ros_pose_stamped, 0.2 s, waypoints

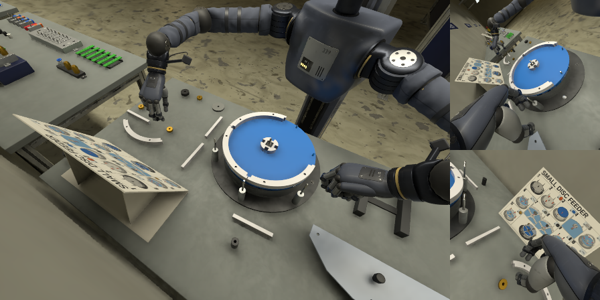R 646 -222 130, -1 1 -100, 80 60 0, 31, tips 15 24 124, 24 71 126, 6 70 126, -10 40 66, -22 39 60. L 441 350 173, 0 0 -100, -26 97 0, 32, tips 15 -23 124, 24 -70 125, 6 -70 125, -10 -40 66, -22 -40 59. Base. Camera 812 346 641, -38 -47 -80, -79 61 1
right_pose: {position: {x: 0.6459, y: -0.2221, z: 0.1296}, orientation: {x: -0.445, y: -0.895, z: -0.002, w: 0.004}}
right_gripper: {position: 0.0313}
right_thumb: {thumb_x: 0.0145, thumb_y: 0.0241, thumb_z: 0.1240}
right_index: {index_x: 0.0239, index_y: 0.0705, index_z: 0.1256}
right_middle: {middle_x: 0.0058, middle_y: 0.0703, middle_z: 0.1258}
right_ring: {ring_x: -0.0097, ring_y: 0.0401, ring_z: 0.0659}
right_little: {little_x: -0.0216, little_y: 0.0387, little_z: 0.0597}
left_pose: {position: {x: 0.4405, y: 0.3500, z: 0.1729}, orientation: {x: 0.130, y: -0.992, z: 0.001, w: 0.001}}
left_gripper: {position: 0.0316}
left_thumb: {thumb_x: 0.0148, thumb_y: -0.0233, thumb_z: 0.1240}
left_index: {index_x: 0.0240, index_y: -0.0698, index_z: 0.1250}
left_middle: {middle_x: 0.0063, middle_y: -0.0701, middle_z: 0.1251}
left_ring: {ring_x: -0.0098, ring_y: -0.0404, ring_z: 0.0662}
left_little: {little_x: -0.0217, little_y: -0.0395, little_z: 0.0593}
base: {forward: 0.0000, left: 0.0000, turn_left: 0.000}

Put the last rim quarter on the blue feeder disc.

right_pose: {position: {x: 0.6904, y: -0.2505, z: 0.1264}, orientation: {x: -0.488, y: -0.873, z: -0.003, w: 0.000}}
right_gripper: {position: 0.0310}
right_thumb: {thumb_x: 0.0147, thumb_y: 0.0243, thumb_z: 0.1240}
right_index: {index_x: 0.0239, index_y: 0.0706, index_z: 0.1256}
right_middle: {middle_x: 0.0058, middle_y: 0.0703, middle_z: 0.1257}
right_ring: {ring_x: -0.0098, ring_y: 0.0400, ring_z: 0.0662}
right_little: {little_x: -0.0214, little_y: 0.0387, little_z: 0.0598}
left_pose: {position: {x: 0.4405, y: 0.3503, z: 0.1726}, orientation: {x: 0.130, y: -0.992, z: 0.001, w: 0.001}}
left_gripper: {position: 0.0317}
left_thumb: {thumb_x: 0.0150, thumb_y: -0.0239, thumb_z: 0.1240}
left_index: {index_x: 0.0239, index_y: -0.0692, index_z: 0.1250}
left_middle: {middle_x: 0.0062, middle_y: -0.0695, middle_z: 0.1245}
left_ring: {ring_x: -0.0098, ring_y: -0.0404, ring_z: 0.0663}
left_little: {little_x: -0.0215, little_y: -0.0395, little_z: 0.0593}
